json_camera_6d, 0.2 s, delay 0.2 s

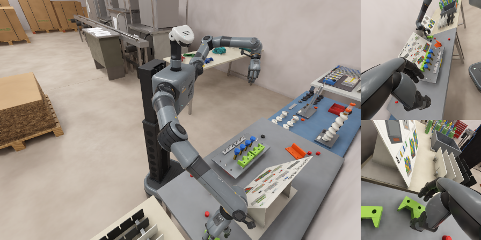R 161 505 711, 17 84 51, -92 32 -22, 57, tips 17 10 124, 27 83 125, 6 84 124, -13 40 67. L 495 -292 1201, -2 80 61, 10 -60 79, 47, tips 17 -15 124, 26 -78 124, 6 -78 125, -13 -40 66. Base. Camera 898, 2 -79 -61
{"right": {"position": [0.161, 0.505, 0.711], "rotation": [0.350, 0.430, -0.832, -0.920, 0.323, -0.220], "gripper": 0.057, "thumb": [0.017, 0.010, 0.124], "index": [0.027, 0.083, 0.125], "middle": [0.006, 0.084, 0.124], "ring": [-0.013, 0.040, 0.067]}, "left": {"position": [0.495, -0.292, 1.201], "rotation": [-0.994, -0.079, 0.069, 0.103, -0.600, 0.793], "gripper": 0.047, "thumb": [0.017, -0.015, 0.124], "index": [0.026, -0.078, 0.124], "middle": [0.006, -0.078, 0.125], "ring": [-0.013, -0.040, 0.066]}, "base": [0.000, 0.000, 0.000]}

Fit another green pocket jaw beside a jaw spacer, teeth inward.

{"right": {"position": [0.162, 0.507, 0.712], "rotation": [0.350, 0.426, -0.834, -0.919, 0.326, -0.219], "gripper": 0.057, "thumb": [0.017, 0.010, 0.124], "index": [0.027, 0.084, 0.125], "middle": [0.006, 0.084, 0.124], "ring": [-0.013, 0.040, 0.067]}, "left": {"position": [0.495, -0.292, 1.201], "rotation": [-0.994, -0.080, 0.069, 0.103, -0.600, 0.793], "gripper": 0.047, "thumb": [0.017, -0.015, 0.124], "index": [0.026, -0.078, 0.124], "middle": [0.006, -0.078, 0.124], "ring": [-0.013, -0.040, 0.067]}, "base": [0.000, 0.000, 0.000]}
